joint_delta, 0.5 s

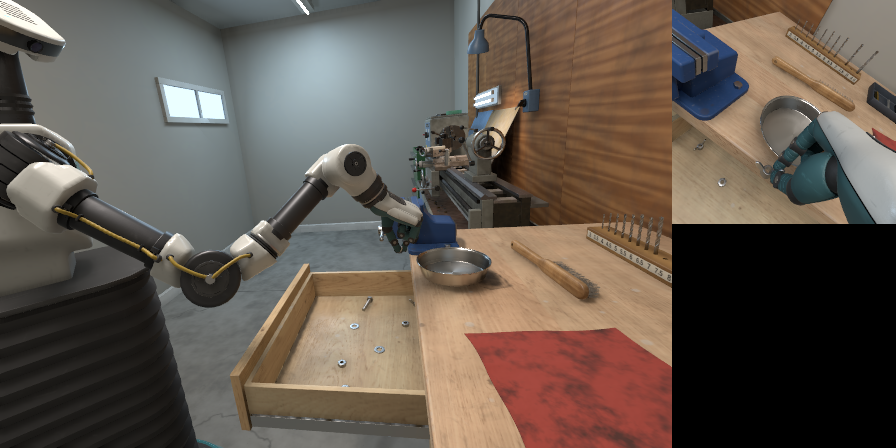R joints 44 24 85 12 -88 33, 616 -415 956, 11 17 -98, 82 -57 0, 0, tips 15 39 124, 17 52 126, 6 45 62, -10 42 56, -22 42 51. Torso joints 308. Camera 136 -892 1203, 53 80 -26, 81 -57 -10

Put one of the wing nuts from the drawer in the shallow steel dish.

R687501159483653411500t502509497i501491497m500499501r500500500l501499501
